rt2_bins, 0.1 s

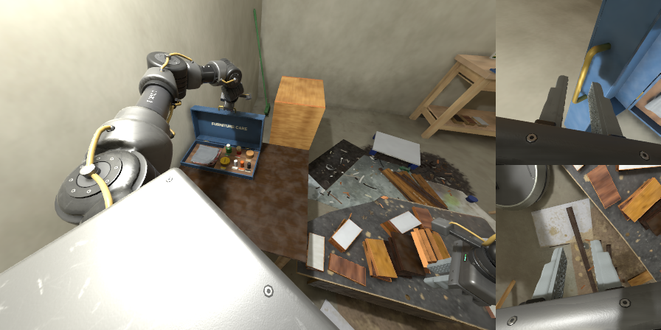R 452 -231 293, 0 -1 -100, 100 0 0, 29. L 629 702 289, 35 60 -72, -67 -38 -64, 25. Head 44 50. Camera 106 54 765, 46 45 -77, 69 -72 0

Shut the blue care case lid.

0 128 128 128 128 128 128 187 129 130 126 128 128 128 198 128 128
